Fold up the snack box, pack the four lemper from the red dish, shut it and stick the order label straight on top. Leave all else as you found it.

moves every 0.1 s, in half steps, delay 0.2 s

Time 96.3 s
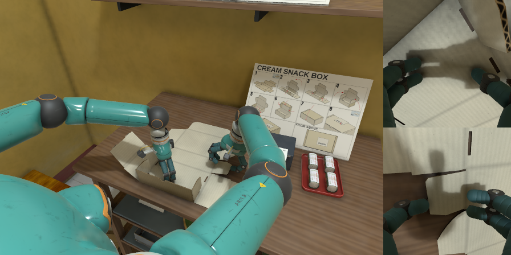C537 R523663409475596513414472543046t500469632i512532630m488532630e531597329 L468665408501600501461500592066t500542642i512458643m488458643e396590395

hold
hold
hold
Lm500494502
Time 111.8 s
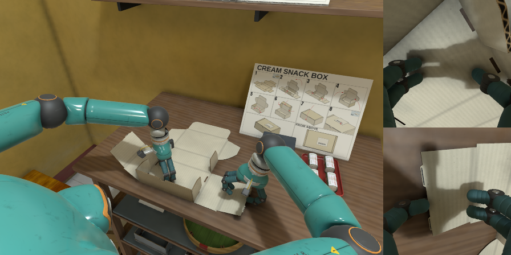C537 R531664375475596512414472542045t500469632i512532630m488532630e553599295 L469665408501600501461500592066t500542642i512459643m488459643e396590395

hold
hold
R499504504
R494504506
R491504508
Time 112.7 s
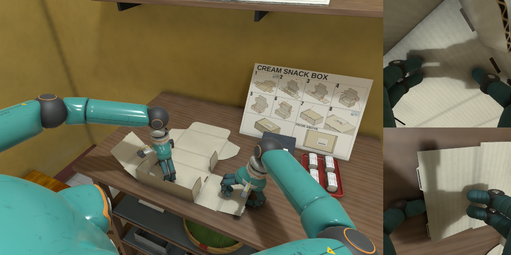C537 R530667376475596512414472543049t500466630i512532630m488532630e553600296 L469665408501600501461500592066t500542642i512459643m488459643e396590395

R494492505t500503499 Lm500497501
R492484506
R491482508t500504499
R491482510
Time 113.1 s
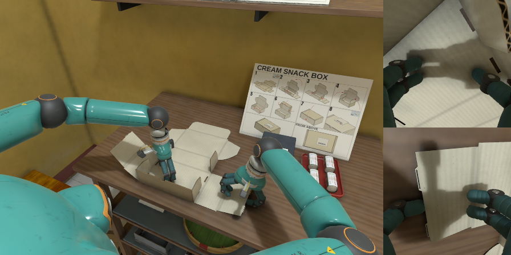C537 R530666376475596512414472543050t500465630i512532630m488532630e553600296 L469665408501600501461500592066t500542642i512459643m488459643e396590395

R491482510t500505499
R489482509t500505500
R489482507
R496486507
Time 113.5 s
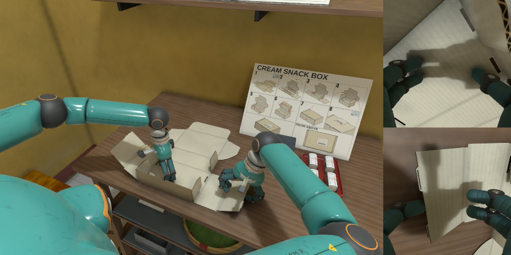C537 R528661377475596512414472543049t500466629i512532630m488532630e553598297 L469665408501600501461500592066t500542642i512459643m488459642e396590395

hold
Rt500500501
Rt500499500
hold
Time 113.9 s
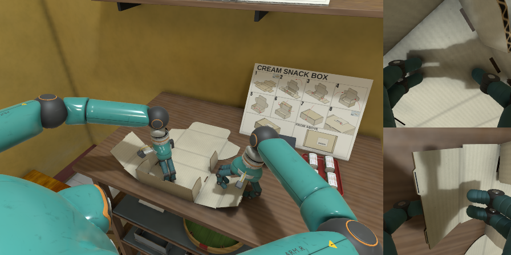C537 R527658378475596512414472543045t500469629i512532630m488532630e553597298 L469665408501600501461500592066t500542642i512459643m488459642e396590395

R497498503
R492492506t500499500
R484478512
R473460519500502500500
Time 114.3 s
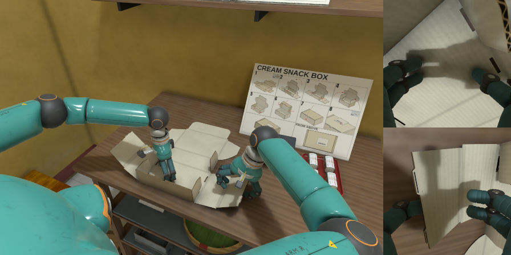C537 R526658378475596512414472543047t500468630i512532630m488532630e553597298 L469665408501600501461500592066t500542642i512459643m488459642e396590395

R464450522 Lm500497502
R459448525498500499500
R452452527t500500501
R446456531
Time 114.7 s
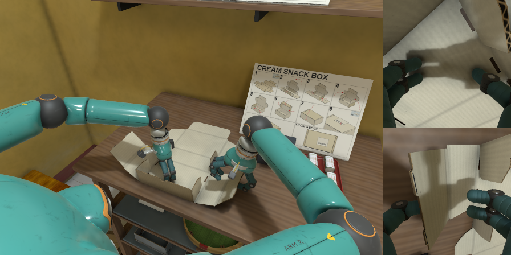C537 R521650381475596513414472543048t500466630i512532630m488532630e553594301 L469665408501600501461500592066t500542642i512459643m488459642e396590395

R446466533500500500500
R446476531
R451484529
R456490528
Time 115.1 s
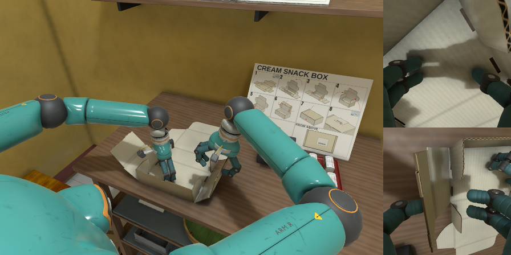C537 R509640386475596512414472543049t500466631i512532630m488532630e549591310 L469665408501600501461500592066t500542642i512459643m488459643e396590395

R466496523
R476500516
R488502511t500501501
Rt500502501 Lt500498501
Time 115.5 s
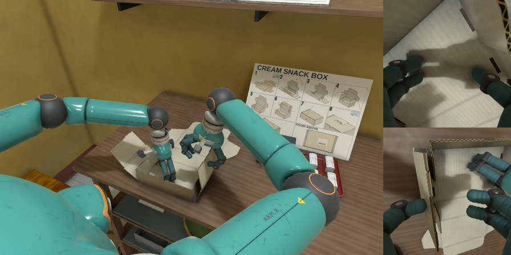C537 R499637391475596512414472543049t500466631i512532630m488532630e544591317 L469665408501600501461500592066t500542642i512459643m488459643e396590395

hold
R506504502
R518506495 Li500504500
R533508487
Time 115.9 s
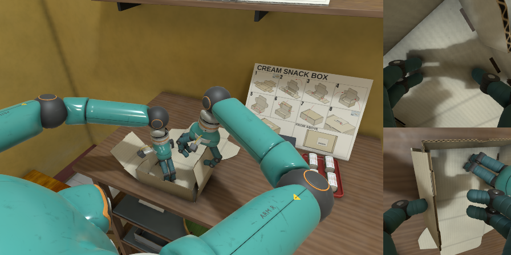C537 R498636392475596512414472543048t500467632i512532630m488532630e543591318 L469665408501600501461500592066t500542642i512459643m488459643e396590395

R551512478e526496464 Lm500498501
R566520470t500499500e531496453
R573522466
R575518467
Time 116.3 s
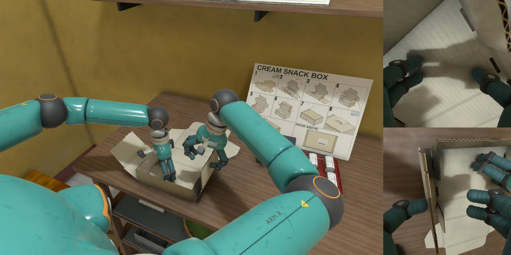C537 R504638389475596513414472543047t500468632i512532630m488532630e546591313 L469665408501600501461500592066t500542642i512459642m488459643e396590395

R567500473t500500498 Lm500498502
R551476478 Lt500499500
R533462487
R516464497 Li500503501
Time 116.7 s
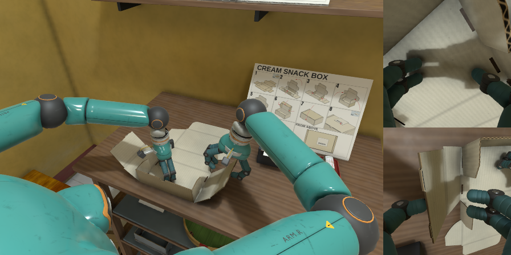C537 R519640381475596513414472543048t500467631i512532630m488532630e553590303 L469665408501600501461499592066t500542642i512459642m488459642e396590395

R506476502
hold
R501500504
hold
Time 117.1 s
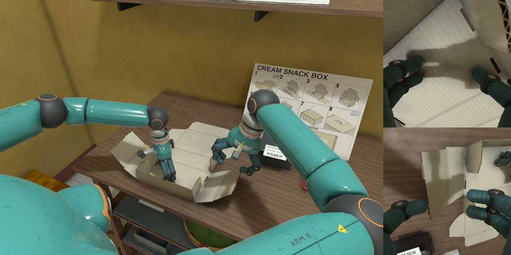C537 R523632379475596513414472543048t500467630i512532630m488532630e555586300 L469665408501600501461500592066t500542641i512459642m488459642e396590395

Lt500498501
R501506511498500499500t500504499i500495500m500495500
R497508522499500497500
R493514544497500495500t500504500i500495500
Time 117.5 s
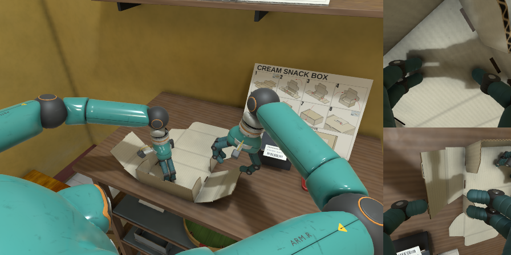C537 R523632379475596513414472543048t500467630i512532630m488532630e555586301 L469665408501600501461500592066t500542641i512459642m488459642e396590395

R487522567494500492500t500506500i500495500m500495500
R482526584495500490500i500496500m500495500 Lt500498501
R479528594495500488500
R479528594495500488500t500499500i500499500m500499500 Li500503501
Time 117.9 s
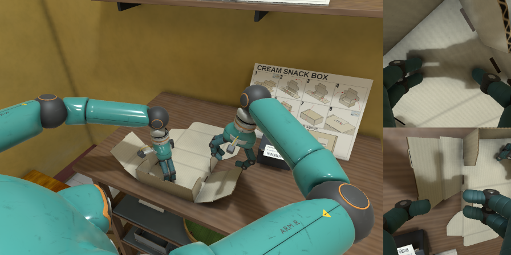C537 R521634387479597510413476544037t500472629i512526630m488527630e550587310 L469665408501600501461500592066t500542641i512459642m488459642e396590395

R480530592495500488500t500503499i500496499m500497499
R483534581495500488500t500499500i500499500m500499500
R487542563497500491500t500503499i500497499m500496499
R494550540t500500501i500501501m500501501 Lm500499502
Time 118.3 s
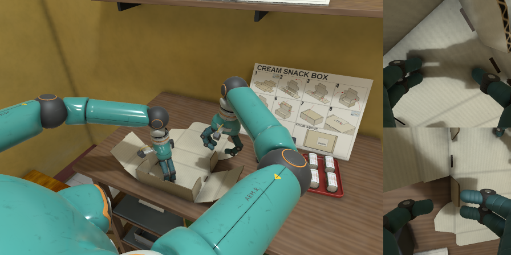C537 R516640406486599506412485544031t500475629i512523630m488523630e533586329 L469665408501600501461500592066t500542641i512459642m488459642e396590395

R500556519501500498500 Lt500498501
R504560508
R503558505
R503546505
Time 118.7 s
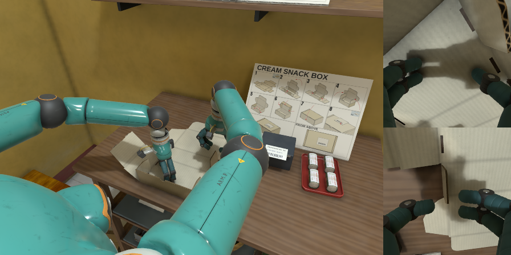C537 R514650415490599504411489544029t500476629i512522630m488522630e520587338 L469665408501600501461500592066t500542642i512459642m488459643e396590395

R501532503 Lt500498501
R501520503 Li500503501
hold
hold
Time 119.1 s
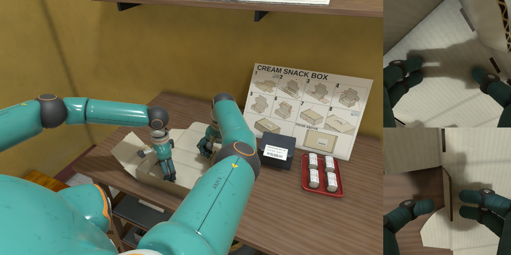C537 R514659415491599504411490544030t500476630i512522631m488523631e517592339 L469665408501600501461500592066t500542642i512459643m488459643e396590395

hold
Rt500506500i500495500m500495500 Li500502501m500499502
hold
Ri500495500m500495500
Rt500503500i500495500m500495500
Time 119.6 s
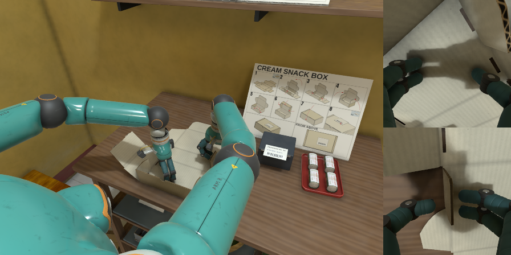C537 R514660415491599504411490544025t500479630i512520631m488521631e517592339 L469665408501600501461500592066t500542642i512459643m488459643e396590395

Ri500495500m500495500
Rt500503500i500495500m500495500
Rt500503500i500495500m500495500
Rt500504500i500495500m500495500
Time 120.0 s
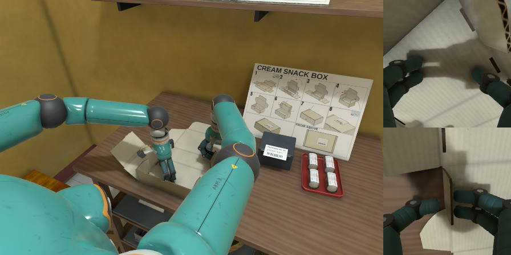C537 R514660415491599504411490544015t500482630i512515631m488515631e517592339 L469665408501600501461500592066t500542642i512459643m488459643e396590395

Rt500504500i500495500m500495500
Rt500504500i500495500m500495500
Rt500504500i500495500m500495500
Rt500505500i500496500m500496500
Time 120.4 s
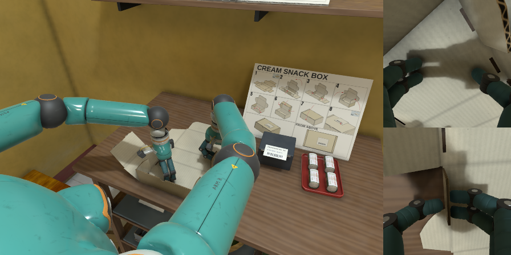C537 R514660415491599504411490544005t500487630i512509631m488509631e517592339 L469665408501600501461500592066t500542642i512459643m488459643e396590395

Rt500500499i500499499m500499499
Rt500502497i500498498m500498498 Lt500499500
Rt500505495i500495496m500496496
Rt500508495i500494497m500494497
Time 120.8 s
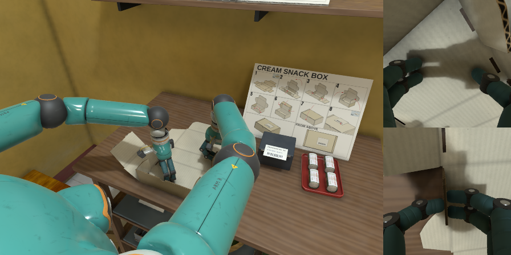C537 R514660415491599504411490544001t500489630i512506631m488506631e517592339 L469665408501600501461500592066t500542642i512459643m488459643e396590395

Rt500507496m500495497
Ri500494497m500495498
Rt500507496
Rm500494497
hold
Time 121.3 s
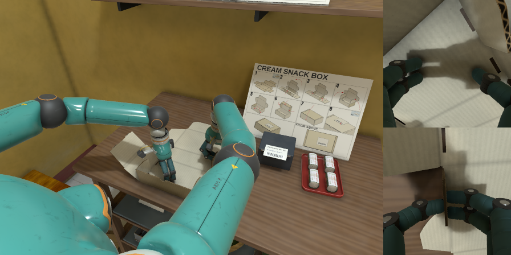C537 R514660415491599504411490544000t500490629i512505630m488505630e517592339 L469665408501600500461500592066t500542641i512459643m488459643e396590395

R501502503500500500500 Lt500499501i500501501
R501500498503500499500 Lm500499501
R496494492505500497500
R493490483508500496500e554500467
R491490476510500495500
R488492471512502495500
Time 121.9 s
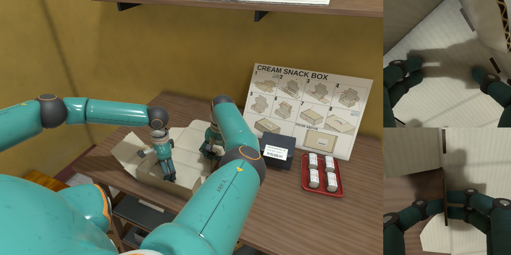C537 R514659414492599507411490544000t500490629i512505631m488505630e521593336 L469665408501600500461500592066t500542641i512459643m488459643e396590395

R484496470512502495500
R483498467510500495500
R480502469509498497500 Lm500501501
R480508469511498497500
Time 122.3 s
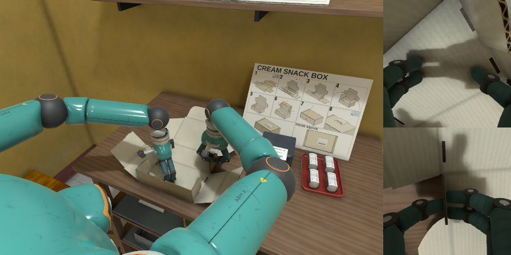C537 R512656409497599516411490544000t500490629i512505631m488505630e533593328 L469665408501600500461500592065t500541641i512459643m488458642e396590395

R480514469511496497500i500493496m500496499
R480518471509494497500 Lt500500502m500501502
R481522475508494496500
R481524479508494496500
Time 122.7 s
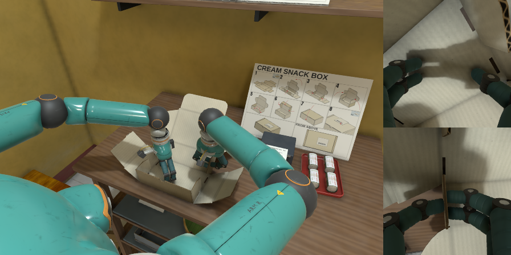C537 R509656403500597526410489542000t500490629i512505631m488505629e539595321 L469665408501600501461500592065t500541641i512459642m488458642e396590395

R484524484507494498500 Lt500501501
R485522487507494498500i500492493 Lm500501501
R488520490 Li500500501
R489518495502496501500 Lm500501501
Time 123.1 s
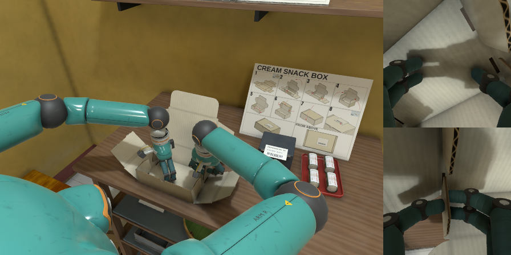C537 R506658399503594533408490538000t500489629i512506632m488505630e542597316 L469664407501600501461499592065t500542642i512460643m488458643e397590395

R492514500
Lt500501501
R496510501t500507497i500489492
Li500499501
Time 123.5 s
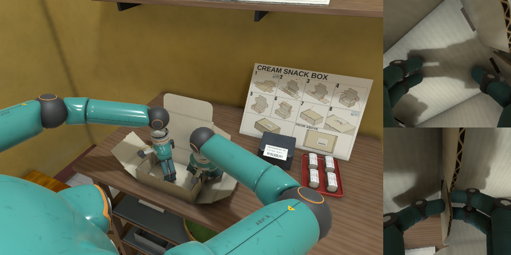C537 R504660397503593536407490536000t500489629i512508632m488505630e543599315 L469665407501600501461499592065t500542642i512460643m488459643e397590395

Lm500502501
hold
R496510501
R494512498497500501500
R495514496 L496534501t500502501
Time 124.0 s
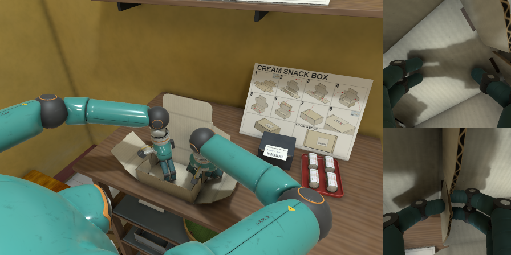C537 R504660397503593536407489536000t500489629i512507632m488505630e543599315 L469665407501600501461499592065t500542642i512460643m488459643e397590395

R493516496497500501500 Li500498501
hold
R494512498497500501500t500507498i500489491m500497500
Lt500502500
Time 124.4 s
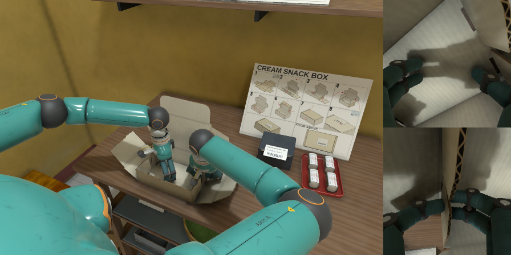C537 R504661396504593536408490537000t500489629i512507632m488505630e543599314 L469665407501600501461499592065t500542642i512460643m488459643e397590395

hold
hold
Rt500511494i500487489m500494496 L496532501i500497501
Rt500515491i500484487m500491494
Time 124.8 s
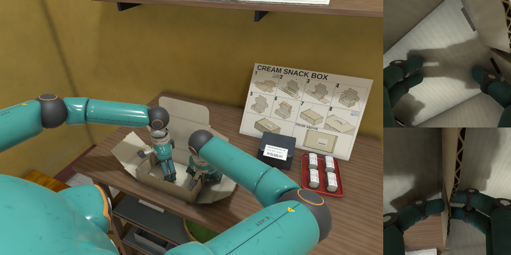C537 R504661396504593536408490537000t500489629i512506631m488504631e543600314 L469665407501600501461500592065t500542641i512460642m488459642e396590395

L496534501
Rm500491495 Lt500501501i500496501
hold
Lt500501502m500502502
hold
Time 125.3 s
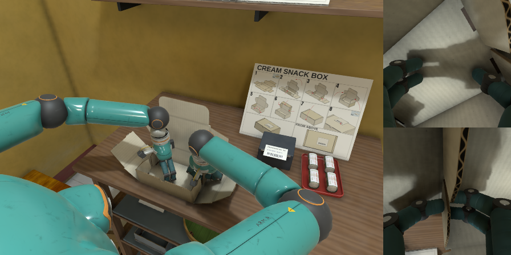C537 R504661396504593535408490537000t500489629i512506631m488504630e543599314 L469665407501600501461500592065t500542641i512460642m488459642e396590395

hold
L499508502499500502500t500496495i500504494m500506494
L498508499t500495493
L498486499499500502500i500505493m500505493
L499450497499500502500t500497496i500504493m500503493
L498422499t500499498i500504494m500503494
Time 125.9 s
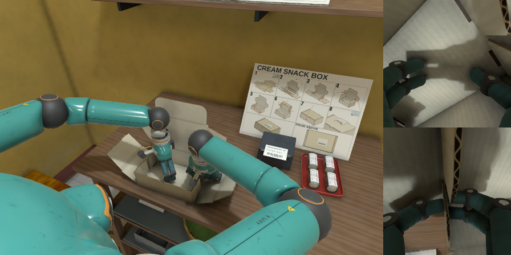C537 R504661396504594535408490537000t500490629i512505630m488504630e543600314 L469665407500600501461499592056t500538637i512463637m488464637e396591395

L496414501497500501500
L491410503497498501500t500499498
L483412507497492501500t500498496e481448509
R498510499497500501500 L470428516494476498500t500496499i500502499m500503499
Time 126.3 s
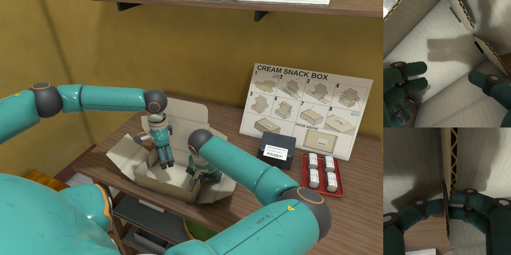C537 R504661397504593535408490537000t500490629i512505630m488505630e543599314 L468648408500600500461499592050t500536633i512468631m488468631e394583397

L457448522491460495500t500492500i500507498m500507498
L444468531488448492500t500499499i500499500m500499500
L439478533487442490500i500498501m500497501
L434488536487442490500m500496501
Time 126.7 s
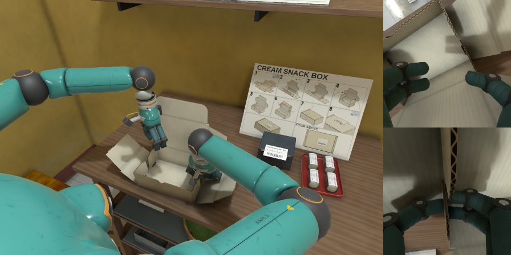C537 R503661397504594535408490537000t500490629i512505630m488505630e543599315 L461632411503600497442505582041t500530631i512472629m488472630e387574399

L430494537488446490500
L424508537490462491500
L417522537490478491500e415508490
L410536539490490491500e417510485
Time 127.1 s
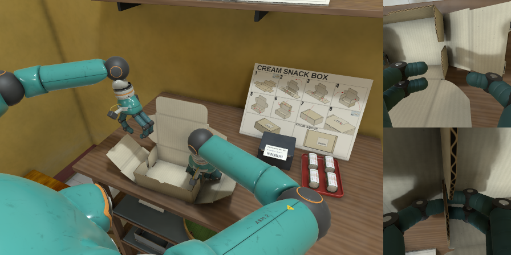C537 R503661397504594535408490537000t500490629i512505630m488505630e543599315 L446629419514599491416517551047t500533630i512469631m488468631e369574400

L408542540493496489500
Rt500514492i500486489m500490494 L405544542495500490500
L406546540495500490500
L415550538495500490500
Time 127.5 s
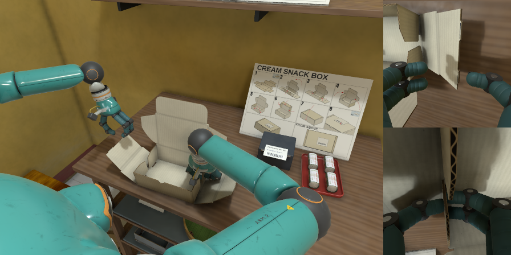C537 R503661397504594535408490537000t500490629i512505630m488505630e543599315 L427636427523597487414526544047t500533630i512469631m488468631e351576397

L425556533494500492500
L447568523
L471578514499500497500
L492582504e509534499
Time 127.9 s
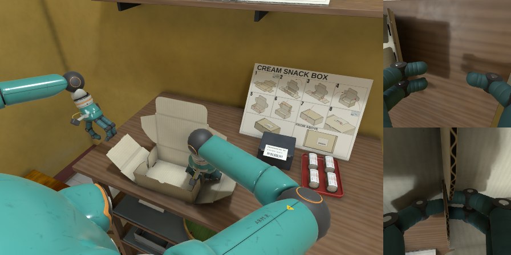C537 R503661397504594535408490537000t500490629i512505630m488505630e543599315 L409647434529594484416533543047t500533630i512469631m488468631e340581392

L506572495499500497500e513530500
L523548488496500492500
L533522481491500482500
L543496478486500472500
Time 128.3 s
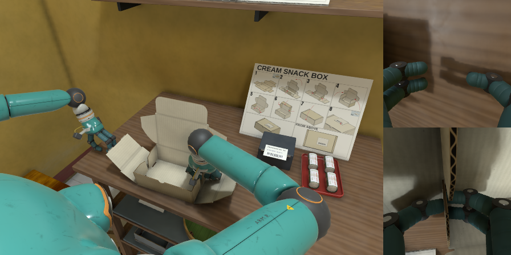C537 R503661396504594535408490537000t500490629i512505630m488505630e543599315 L408663434531593482417536543047t500533630i512469631m488468631e341589392

L545482476482500465500
L548476475482500465500
L548474475483498467500
L553476472486500472500
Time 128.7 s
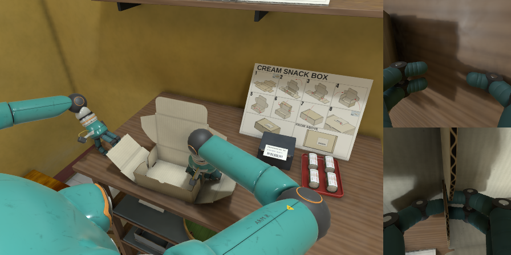C537 R503661396504594535408490537000t500490629i512505630m488505630e542599315 L418661430550582473427557538047t500533630i512468631m488468631e342594391

L553480472488500479500
L555482471490500484500e512512502
L555486471493500487500e511508504
L555490471495500490500e514510502
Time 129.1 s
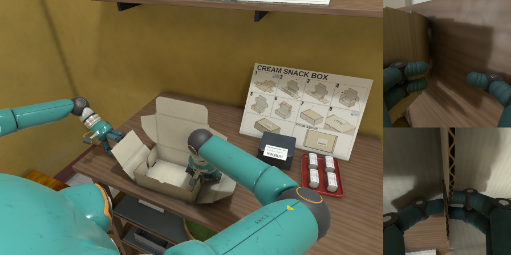C537 R503661396504594535408490537000t500490629i512505630m488504630e543599315 L429656424564569465439572531047t500533630i512468631m488468631e343600389

L553492472496500492500
R500508500 L553496472497500495500
L553502472497500497500
L550504474500500500500
